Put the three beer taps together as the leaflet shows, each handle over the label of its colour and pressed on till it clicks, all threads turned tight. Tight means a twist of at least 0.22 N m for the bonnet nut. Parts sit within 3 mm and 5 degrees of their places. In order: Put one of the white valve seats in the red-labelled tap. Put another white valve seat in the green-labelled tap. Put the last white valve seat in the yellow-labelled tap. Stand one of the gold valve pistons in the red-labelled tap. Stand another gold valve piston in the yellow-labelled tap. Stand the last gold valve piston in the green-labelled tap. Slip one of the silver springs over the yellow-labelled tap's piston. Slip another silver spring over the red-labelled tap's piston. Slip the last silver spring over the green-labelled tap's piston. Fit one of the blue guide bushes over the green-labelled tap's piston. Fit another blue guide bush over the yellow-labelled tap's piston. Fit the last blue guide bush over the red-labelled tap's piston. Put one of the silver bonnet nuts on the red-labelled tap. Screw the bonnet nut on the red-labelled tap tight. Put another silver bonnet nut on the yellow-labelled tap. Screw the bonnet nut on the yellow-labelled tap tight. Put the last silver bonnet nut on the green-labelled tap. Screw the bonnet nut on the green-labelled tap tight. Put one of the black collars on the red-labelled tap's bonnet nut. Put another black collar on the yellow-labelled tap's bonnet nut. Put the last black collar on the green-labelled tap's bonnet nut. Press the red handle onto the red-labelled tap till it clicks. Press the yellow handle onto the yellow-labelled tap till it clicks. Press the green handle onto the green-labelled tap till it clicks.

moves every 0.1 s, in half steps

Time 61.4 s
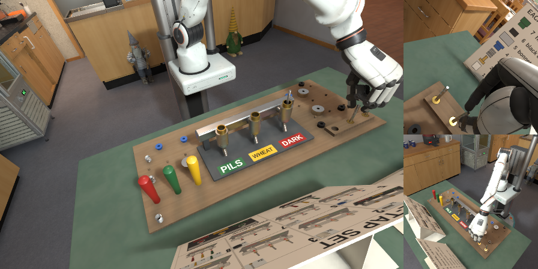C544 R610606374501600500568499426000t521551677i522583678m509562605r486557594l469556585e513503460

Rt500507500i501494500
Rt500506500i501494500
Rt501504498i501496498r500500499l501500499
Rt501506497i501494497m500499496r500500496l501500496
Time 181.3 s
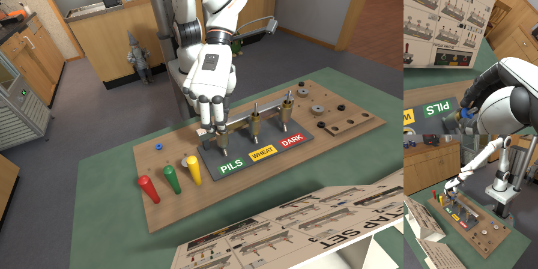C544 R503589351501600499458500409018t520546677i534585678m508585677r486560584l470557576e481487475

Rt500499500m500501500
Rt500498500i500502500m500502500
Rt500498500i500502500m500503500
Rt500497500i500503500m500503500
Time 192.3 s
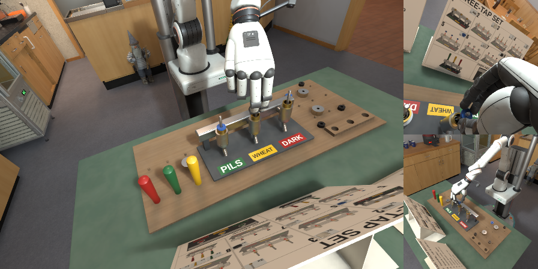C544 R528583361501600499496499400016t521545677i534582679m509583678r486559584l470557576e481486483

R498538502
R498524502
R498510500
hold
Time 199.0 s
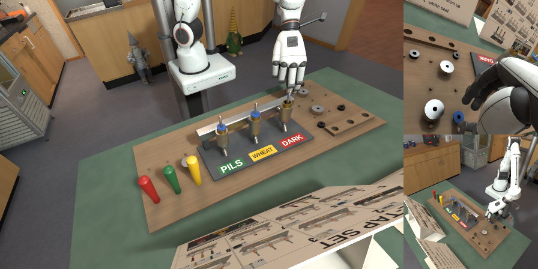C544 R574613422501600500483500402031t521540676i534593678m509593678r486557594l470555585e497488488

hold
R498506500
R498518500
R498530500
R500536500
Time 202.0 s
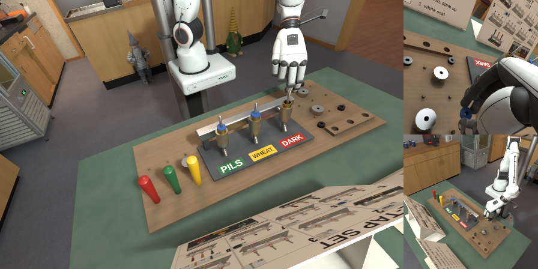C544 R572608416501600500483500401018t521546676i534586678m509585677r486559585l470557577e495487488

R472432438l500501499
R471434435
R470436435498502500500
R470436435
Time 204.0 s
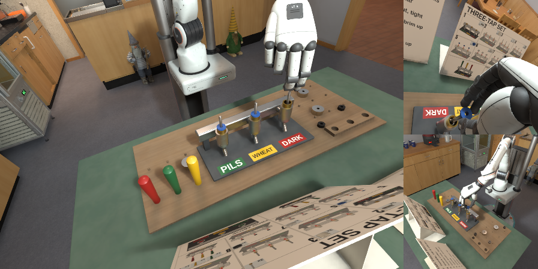C544 R553576372501600499482500402018t521546676i534586678m509584677r486559584l469558576e488487482

R498516502
R498520502
R498530502
R498538500
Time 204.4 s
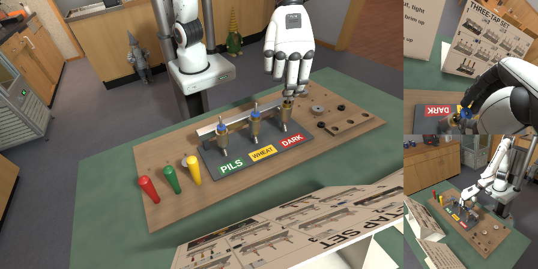C544 R553582372501600500482500402018t521546676i534586678m509584677r486559584l469558576e489487481

R498540500
R496536501
R497524503
R498510500
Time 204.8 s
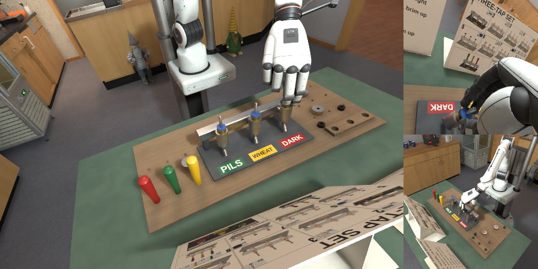C544 R553589372501600500482500402018t521546676i534586678m509584677r486559584l469558576e490488479

hold
hold
hold
Rt501503499i500498499m500499500
Rt500501500i500499500m500499500
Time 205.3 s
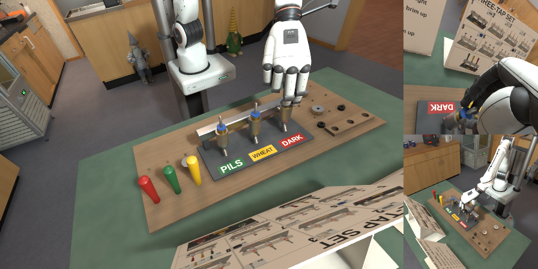C544 R553589372501600499482500402018t521546676i534586678m509584677r486559584l469558576e490488478

Rt500499500i500501500m500501500
Rt500498500i500502500m500502500
Rt500498500i500503500m500503500
Rt500497500i500503500m500503500
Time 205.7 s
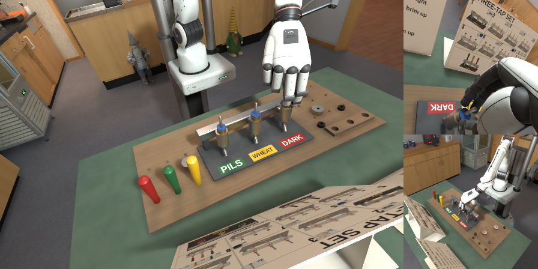C544 R553589372501600499482500402023t521543676i534588678m509587678r486559584l469558576e490488478

Ri500504500m500505500r500499502l500499502
Rr500497504l500500503
Rt501499500r500498507l500500504
Rr500499507l500500502
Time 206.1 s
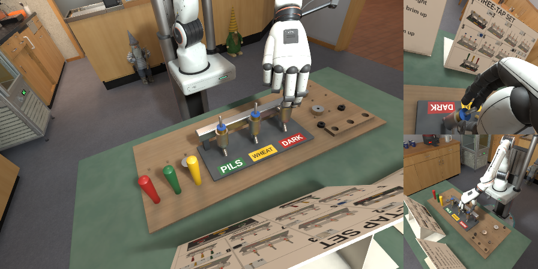C544 R553589372501600499482500402029t521541676i534592678m509591678r486557590l469558580e490488478

Rm500501500r500501504l500500502
Rr500500503l500500502
hold
Rl501500502
Rl501499501
R498494502t500494500i500506500m500506500l501499501
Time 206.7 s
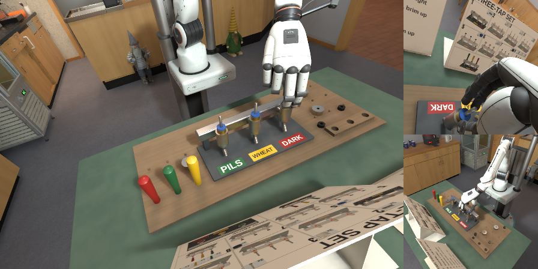C544 R553589372501600500482500402030t521541676i534592678m509592678r486557594l469557583e490488478

R498484502t500493500i500507500m500507500
R498466502l501499501
R496448501t500497500
R505440505500494500500l500499501
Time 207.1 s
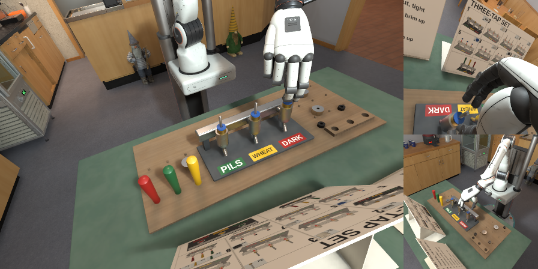C544 R553581372501600499483499402043t521534676i534599678m509599678r486557594l470556584e489487480

R524446515500484500500l500499501
R540470526500474500500
R550508532500470500500
R554538533500466500500
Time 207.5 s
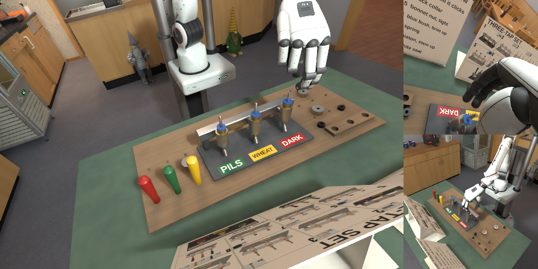C544 R563578378501600499502499400044t521534676i534599678m509599678r486557594l470555585e487486483

R556554533502466500500
R557558535502466498500
R557560535500466498500
R555560535500466498500
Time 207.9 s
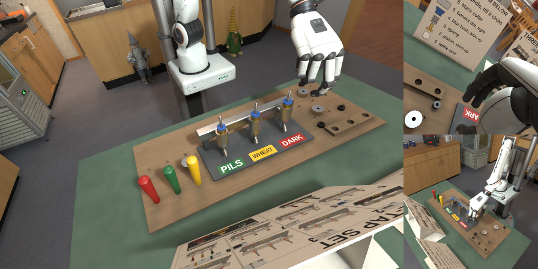C544 R574589384500600499525499403044t521534676i534599678m509599678r486557594l470555585e491487481

R554562533501466496500
R552562534501466496500
R552562534502468498500
R543556528500474498500
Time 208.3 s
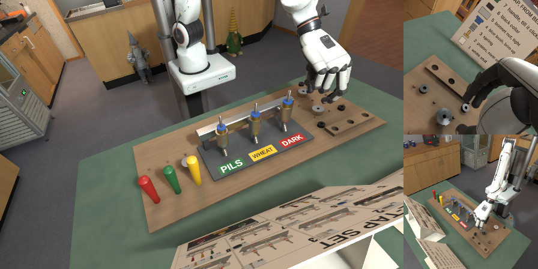C544 R588604392500600500550500414044t521534676i534599678m509599678r486557594l470555585e497490477

R531552520499480496500
R515540513501488496500
R503528505502494498500
R498514502
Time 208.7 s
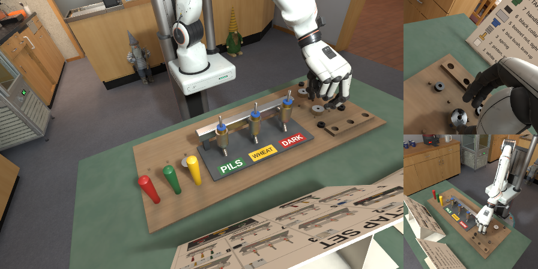C544 R591612394500600500557500418044t521534676i534599678m509599678r486557594l470555585e501492474

hold
R498498500500500498500
hold
hold
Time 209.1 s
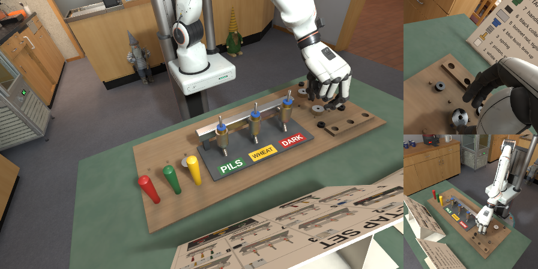C544 R591612394501600500557499418044t521534676i534599678m509599678r486557594l470555585e501492474

R496508501
R496518501
R496530501
R498536500
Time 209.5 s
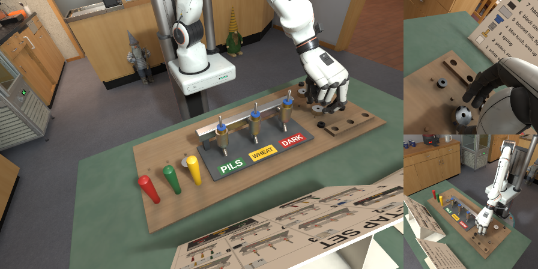C544 R591617394501600500557500418044t521534676i534599678m509599678r486557594l470555585e503493473

R498530500
R498518500
hold
hold
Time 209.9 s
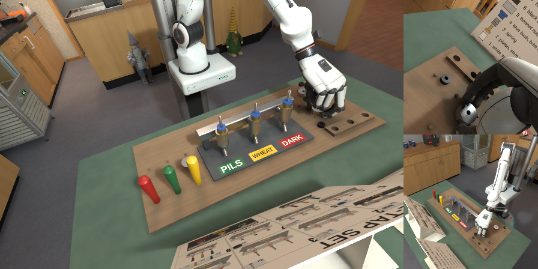C544 R591621394501600500557500418044t521534676i534599678m509599678r486557594l470555585e505494471

hold
Rt500502500i500496500m500498500
Rt500505500i500494500m500496500
Ri500494500m500496500
Rt500504500i500494500m500496500
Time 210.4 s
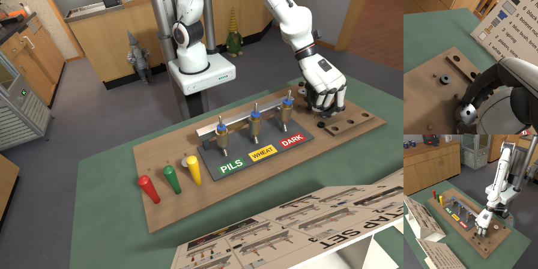C544 R591621393501600500557499418037t521537676i534594678m509596678r486557594l470555585e505494471

Rt500504500i499499499m500496500
Rt500499500m500496500
Rm500495500
Rt500504500i500496500m500499500r500500499
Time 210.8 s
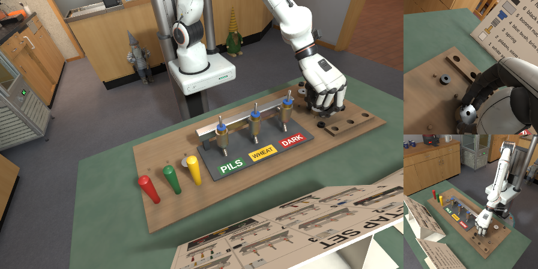C544 R591621393501600500557499418034t521537677i533593678m509592678r486557594l470555585e505494471

Rt501510498i500495500m500499499r500501496l501501497
Rr500500496l501501496
Ri499495499m500498499r500500496
Rt501509498m500497499r500500496l501501496
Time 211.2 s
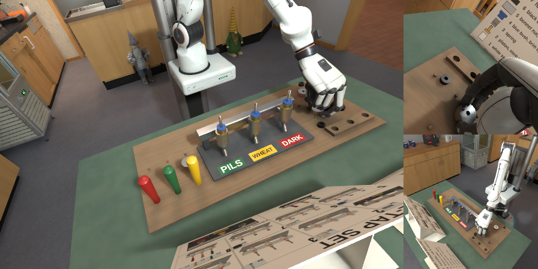C544 R591621394501600500557499418032t521539677i534592678m509592678r486557590l470556581e505494471

Rr500500496
Ri499494498r500501496l501501497
Rr500501496l500501497
Rt501510498r500501496l500501497
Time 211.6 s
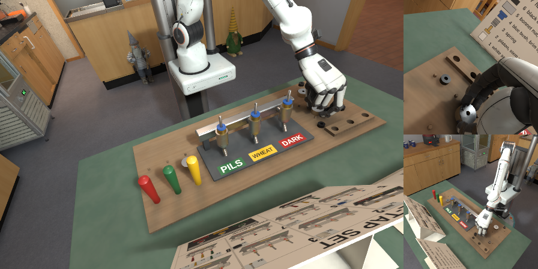C544 R591621394501600500557499418032t521539677i534592678m509592678r486557586l470557577e505494471

R496488501m500497499r500501496l500501497
R494476499r499501497l500501497
R484458491500496498500t501511497i499493498m500496498r499501497
R470446484500494500500r499502498l500501498
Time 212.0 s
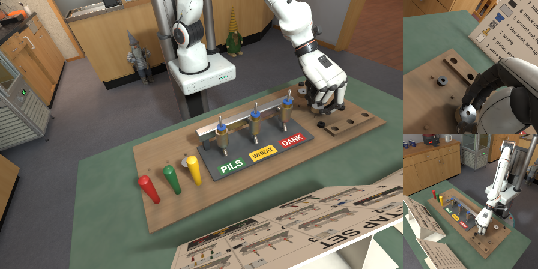C544 R590616393501600500558499419032t521539677i534592678m509592678r486559581l469559573e502493472

R458436478500492500500t502512497
R452432476500488500500r500502499
R447428473502488500500
R444424469502488500500
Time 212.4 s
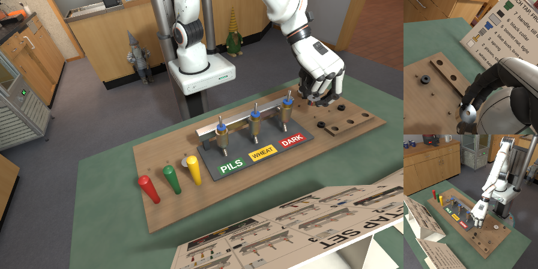C544 R580602387502600500564499423031t521539676i534592678m509592677r486560580l469560572e493489477

R444424469500486500500
R444424469500486500500
R442422468500488502500
R442422468500488502500
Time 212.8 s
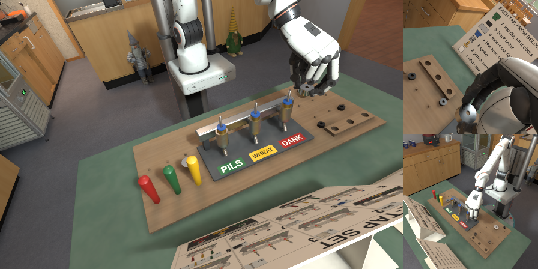C544 R568586380502600499571498430031t521539676i534592678m509592677r486561579l469560572e485487480

R442426468502488502500
R442434468502488500500
R449462472500488500500
R456490477500490502500
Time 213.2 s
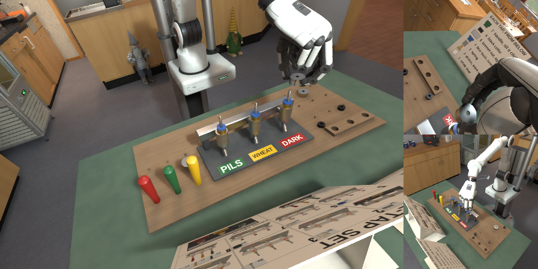C544 R558574374502600499577498436031t521539676i534592678m509592677r486561579l469560572e482486481

R473510487
R489514494
R496508501
hold
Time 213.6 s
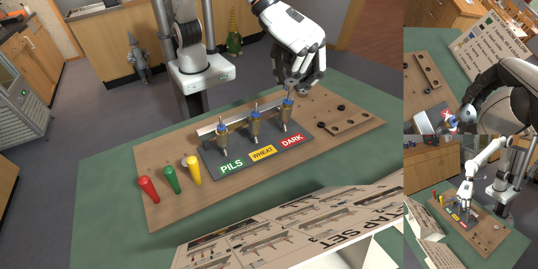C544 R553576372501600500579499439031t521539676i534592678m509592677r486561579l469560572e482486479

hold
R498502502
R498506500
R498512500
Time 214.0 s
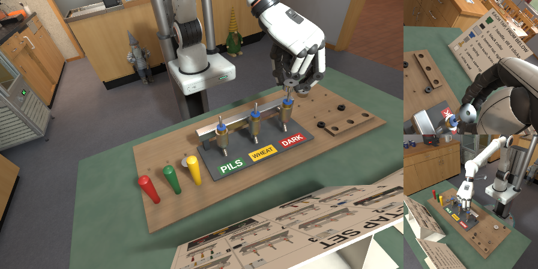C544 R553577372501600500579499439031t521539676i534592678m509592677r486561579l469560572e482487479

R498518500
R498528502500498500500
R498534502
R498536500
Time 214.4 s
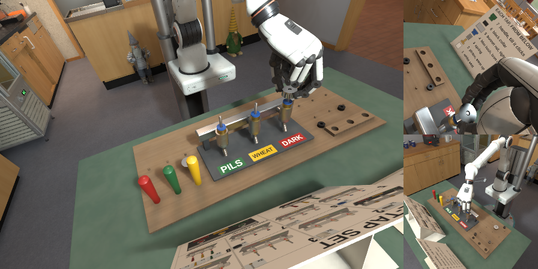C544 R553583372501600500580499439031t521539676i534592678m509592677r486561579l469560572e483487477

R498532502
R498522502
R498512502
hold
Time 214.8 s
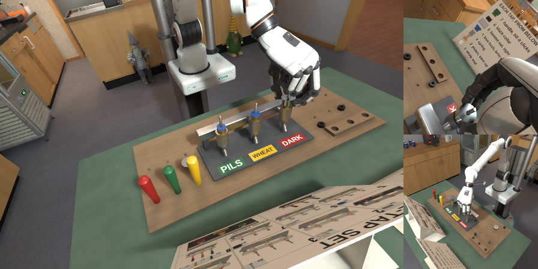C544 R553588372501600500579499439031t521539676i534592678m509592677r486561579l469560572e483488475

hold
hold
R496498501500516500500
R496500501500532500500
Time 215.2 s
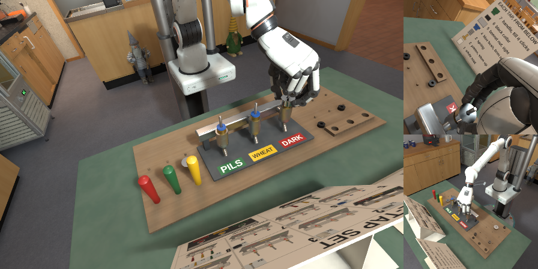C544 R553589372501600500577499436031t521539676i534592678m509592677r486561579l469560572e483487476

R498500502498538500500
R498498502498536500500i499492498m500497499
R498498502498536500500
R498500502498534500500
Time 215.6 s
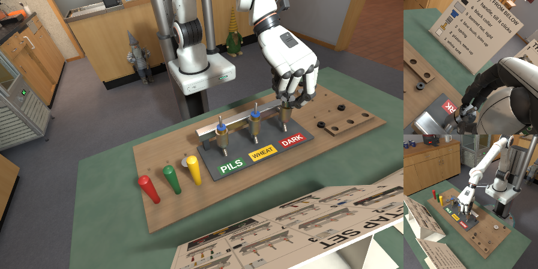C544 R553589372502600500556499417031t521540676i534592678m509592677r486561579l469560572e483486480

R498498500498520500500
hold
hold
R498498500500500502500
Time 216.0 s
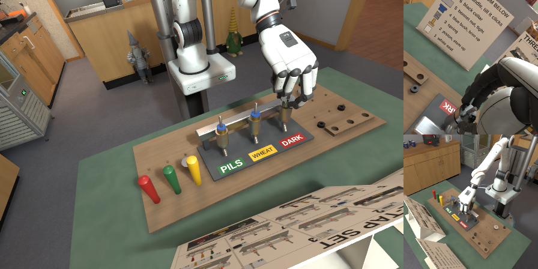C544 R553589372502600499548499412031t521540676i534592678m509592677r486561579l469560572e483486481

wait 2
Rt502509498i499494498
Rt501503500i500498500m500499500
Rt500499500i500501500m500501500
Rt500499500i500501500m500502500
R498500502t500498500i500502500m500502500
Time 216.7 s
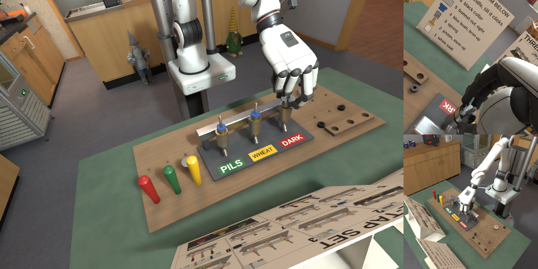C544 R553589372501600500548499412035t521538677i534594678m509594677r486561579l469560572e483486481

Rt500498500i500502500m500503500
Rt500494500i500507500m500506500r500499502l500499502
Rt500489500i499512500m500511500r500496504
Rt500485500i499516500m500515500r500498508l501497507
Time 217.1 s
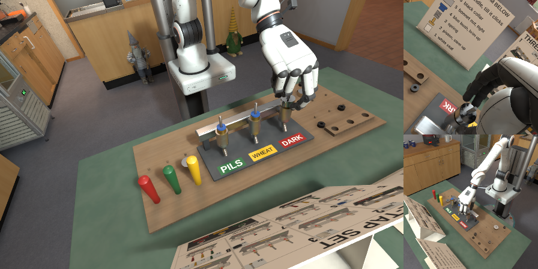C544 R553589372501600500548499412052t521529677i534603678m509603677r486558582l468559574e483486481

Rr500499506l502496506
Rr500500504l501498507
Rm500502501r500500503l501499505
R498498500r500500503l500501504
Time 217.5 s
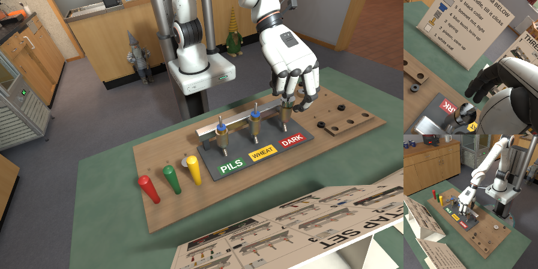C544 R553589372501600500548499412070t521521677i534612678m509612678r486558589l470555582e483486481

Rr500500503l500500503
R499498494r500500503
R499504466r500500503
R501508440
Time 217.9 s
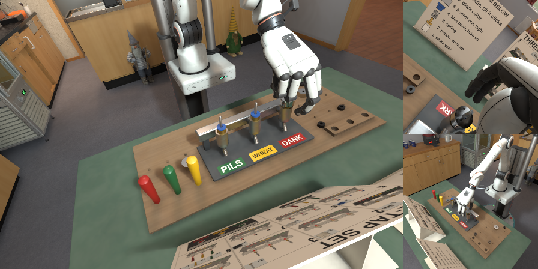C544 R553590367501600500548499412071t521520677i534612678m509612678r486558593l469555584e485487478

R511506467l501500500
R522500507t501503500
R533496519t503507500
R539496510t507509500
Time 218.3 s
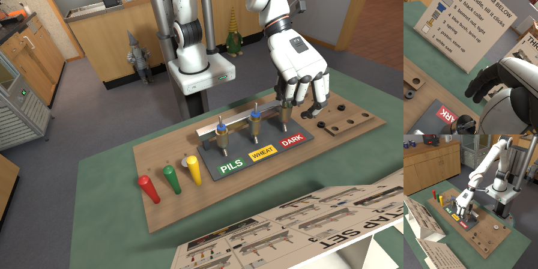C544 R558591366501600500548500412079t517511676i533612678m509612678r486558593l470555584e487488475

R541498491t507512500
R537498474t506516500
R520498459t501518500
R498496453t496515499
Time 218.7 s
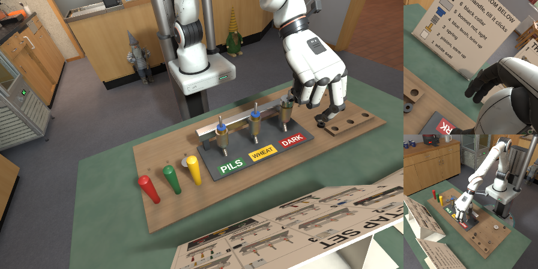C544 R565591360500600500547500412065t529526677i534612678m509612678r486558593l470555584e492491470

R474498463t494507499
R458498474t493501500
R453498498t495496500
R455498520t496493501
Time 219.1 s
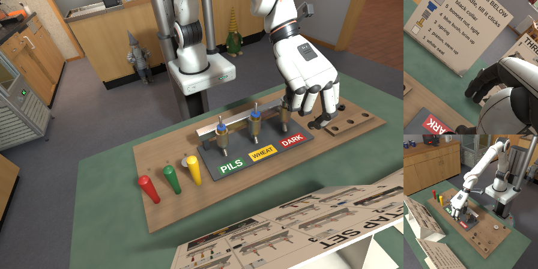C544 R557590356501600500548499412058t520533676i534612678m509612678r486558593l470555584e490491467

R469498535t498491501
R485502544t500488501
R504502546t503487501
R521500540t507489501
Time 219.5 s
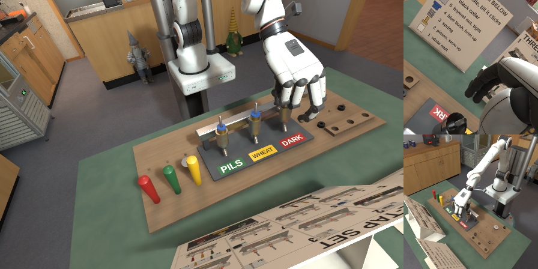C544 R554591364501600499548499412072t513519676i534612678m509612678r486558593l470555584e486488474

R535498527t510494501
R541500511t511501500
R541500491t509506500
R535498474t506510500
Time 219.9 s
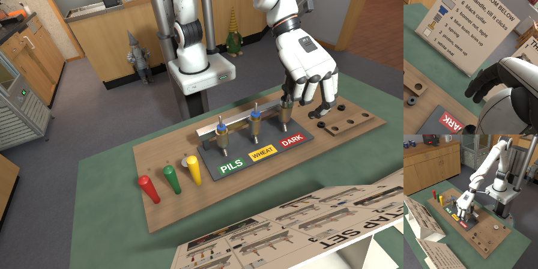C544 R562591366501600500548500412081t524510677i534612678m509612678r486558593l470555584e489489473

R518496461t502512500
R499498455t498513500
R475498460t494510499
R456498475t491505499
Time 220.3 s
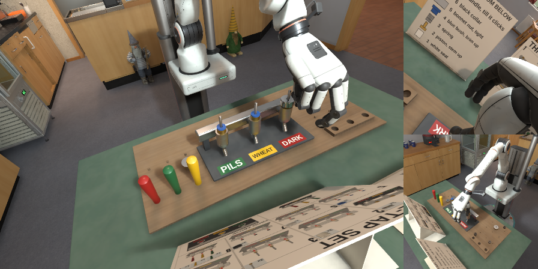C544 R562591356500600500547500412063t529528676i534612678m509612678r486558593l470555584e492492467

R448498497t490500500
R451502521t491494501
R467502538t494491501
R485502546t498488501
